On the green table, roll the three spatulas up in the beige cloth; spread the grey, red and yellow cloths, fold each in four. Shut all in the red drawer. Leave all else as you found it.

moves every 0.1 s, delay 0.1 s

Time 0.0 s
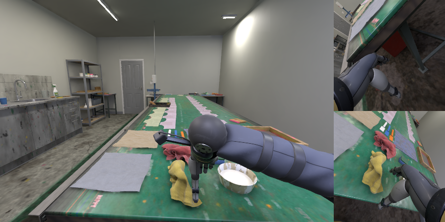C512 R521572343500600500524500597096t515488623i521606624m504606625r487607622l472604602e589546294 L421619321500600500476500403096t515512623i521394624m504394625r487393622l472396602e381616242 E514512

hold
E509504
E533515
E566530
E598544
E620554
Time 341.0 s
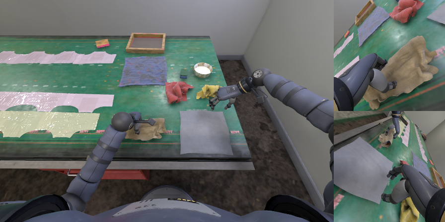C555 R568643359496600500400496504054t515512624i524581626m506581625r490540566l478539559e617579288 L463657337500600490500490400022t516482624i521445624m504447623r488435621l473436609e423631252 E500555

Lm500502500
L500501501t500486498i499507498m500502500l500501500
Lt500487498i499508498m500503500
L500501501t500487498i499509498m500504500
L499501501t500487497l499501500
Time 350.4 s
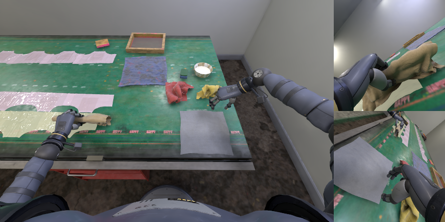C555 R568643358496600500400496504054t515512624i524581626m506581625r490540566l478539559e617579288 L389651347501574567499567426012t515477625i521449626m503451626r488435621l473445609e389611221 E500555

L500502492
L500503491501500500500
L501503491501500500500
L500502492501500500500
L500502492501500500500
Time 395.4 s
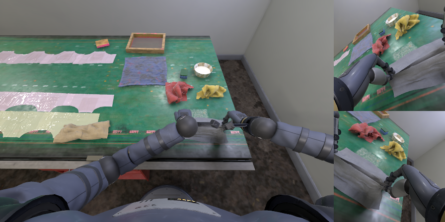C555 R572650334492600504501496600000t517538624i524552626m508552625r490543556l478542551e633573258 L523648336507600505499505400000t512459624i525451625m506445624r490457556l478458551e448625278 E500555

R500495503502500500500 L500496503
R501492505502500500500 L499493504502500500500
R501490506503500500500m500490495 L499491505503500500500
R500490506504501500500 L499491506504500500500
R500490506504501500500 L500491506504500500500
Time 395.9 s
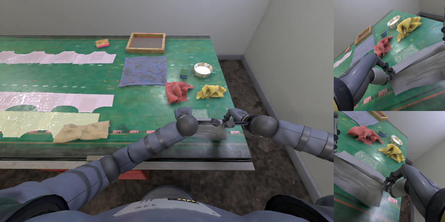C555 R572646336492599508501492600000t517538624i524552626m505551625r490543556l478542551e633573257 L523646338507599508500508400000t513459624i525451625m506445624r490457556l478458551e448625279 E500555

R500490506503500500500 L499491506503500500500
R500490507503500500500 L499491506503500500500
R501490507504500500500 L499491506503499500500
R501490507504500500500 L500491506504499500500
R501490506504500500500 L500491505504500500500
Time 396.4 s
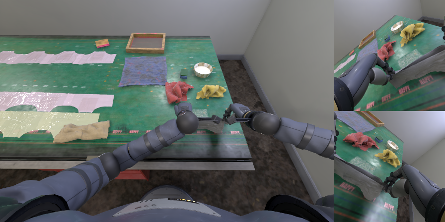C555 R572640341492598515502485599000t517538624i524552626m506551625r490543556l478542551e633572257 L523640342507599515501515401000t513459624i525451625m506445624r490457556l478458551e449623281 E500555

R501490506503501500500 L499491505503500500500
R500491505503501500500 L499492505503500500500
R500493504 L500494504
R501497502501500500500 L500497502
hold
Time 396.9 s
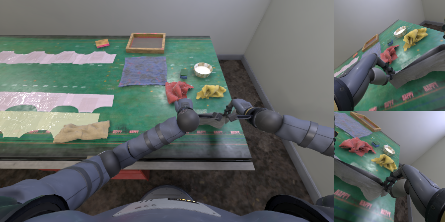C555 R572636344492598520503480598000t517538624i524552626m506551625r490543556l478542551e633571257 L523636345507598520501520402000t513459624i525451625m506445624r490457556l478458551e449622283 E500555

R500500500
hold
L499500500
hold
hold
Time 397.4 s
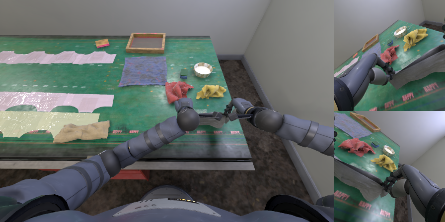C555 R572636344492597521503479598000t517538624i524552626m506551625r490543556l478542551e633571257 L523636345507598520501520402000t513459624i525451625m506445624r490457556l478458551e449622283 E500555

hold
R500500505501500500500 L499500505502500500500
R500500512502500500500 L499500512503499501500e498496507
R500500518503500500500 L499501517503499501500
R500501520504500500500 L499501519504500500500
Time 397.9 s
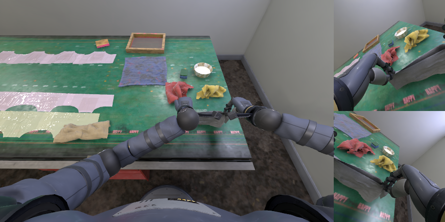C555 R572636348491597523503477597000t517538624i524552626m506551625r490543556l478542551e632573260 L523636348506597523502523403000t513459624i525451625m506445624r490457556l478458551e448621285 E500555

R501502519504500500500 L499501519504500500500
R501501517504500500500 L499501517504500500500
R500501514505500500500 L499502514505500500500
R500502512505500500500 L498502512505499500500
R500503509504501500500e497504505 L498503509504499500500
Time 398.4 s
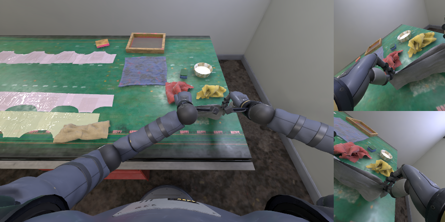C555 R572637357491595529503471596000t517538624i524552626m506551625r490543556l478542551e630577262 L523637357506595530502530405000t513459624i525451625m506445624r490457556l478458551e448620287 E500555

R500503507504501500500 L499503507504500500500
R501503505504500499500 L499503504504500500500
R500504502504500500500 L500504502504500500500
R500506499504501500500 L500507499504500500500
R500509497504500500500 L499510497505500500500
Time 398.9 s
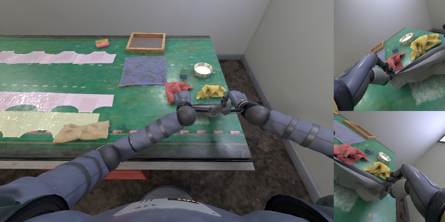C555 R573638360492593537503463593000t517538624i524552626m506551625r490543556l478542551e629580263 L523638361506593537502537407000t513459624i525451625m506445624r490457556l478458551e448620287 E500555

R500512495504500500500 L499513495504499500500
R500515494504500500500 L500514494504499500500
R501514493504501500500 L500513493504500500500e496503494
R501511492504501500500 L499512492503500500500e495503495
R500510491504500500500 L499511491503500500500
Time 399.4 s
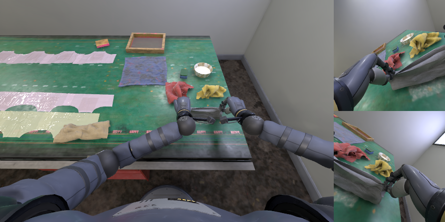C555 R573645358492590544504457590000t517538624i524552626m506551625r490543556l478542551e628585260 L523645358506589544503544410000t513459624i525451625m506445624r490457556l478458551e446623283 E500555

R500510490504500500500 L499510490504500500500
R500509489503500500500 L500509490504500500500
R500509488503500500500 L500509488503500500500
R500509488503501500500 L499508487503499500500
R500508487503501500500 L499508487503499500500
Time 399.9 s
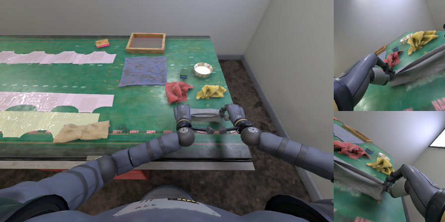C555 R573650353492586550504451587000t517538624i524552626m506551626r490543556l478542551e628588255 L523651353506586550503550413000t513459624i525451625m506445624r490457556l478458551e444625278 E500555

R500507487503500500500 L500508487503500500500
R500507487503500500500 L500507487503500500500
R500506486503500500500 L499506487503500500500
R500505486503500500500 L499505487503500500500
R500504487 L500504486e498502495
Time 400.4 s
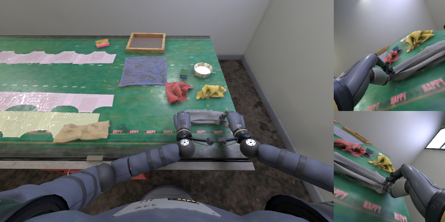C555 R572654345493583555505446584000t517538624i524552626m506551626r490543556l478542551e627590250 L522654346506583555504555417000t513459624i525451625m506445624r490457556l478458551e443628273 E500555

R500504487502500500500 L500503487501500500500
R500504487 L500503487502500501500
R500503487501500500500 L500503487
R501502486501501499500e502496497 L500503486501500500500
R500502486501500500500 L499502486
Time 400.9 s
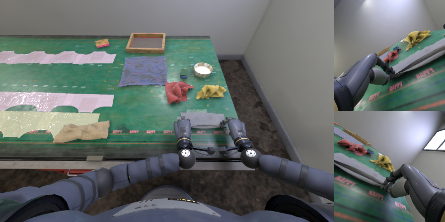C555 R572656338493582557505443582000t517538624i524552626m506551626r490543556l478542551e628590246 L522656339506581558503558418000t513459624i525451625m506445624r490457556l478458551e442629269 E500555

R500501489501500500500 L499502489501499500500
R500501492 L499501492
R500500496 L500500495
hold
hold
